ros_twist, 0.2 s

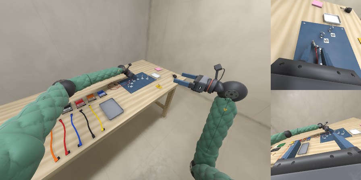R 583 -242 309, 66 74 -8, 73 -67 -12, 110. L 1065 14 36, 42 -66 -62, -84 -54 0, 34. Camera 149 1 570, 78 1 -63, 1 -100 0

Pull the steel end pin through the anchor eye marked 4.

right_twist: {linear: {x: 0.001, y: 0.001, z: -0.001}, angular: {x: 0.00, y: 0.00, z: 0.00}}
right_gripper: {position: 0.110}
left_twist: {linear: {x: 0.002, y: -0.003, z: 0.056}, angular: {x: 0.04, y: 0.05, z: 0.04}}
left_gripper: {position: 0.034}
